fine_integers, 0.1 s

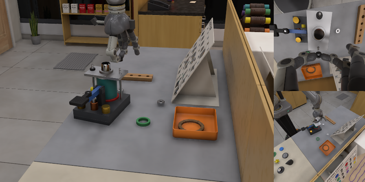R 592 265 210, 2 5 -100, 26 96 5, 13, tips 0 -21 158, 30 94 176, 0 15 160, -30 96 176. Base. Camera 812 -893 625, -12 90 -42, 99 13 -2
59207,26548,20976,4081,31052,818,1267,0,-2122,15792,3034,9430,17625,0,1475,15993,-3034,9563,17580,0,0,0

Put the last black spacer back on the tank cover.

59156,26483,19461,4081,31051,821,0,0,-1655,15572,3034,9517,17632,0,767,15658,-3034,9524,17598,6,3,-4
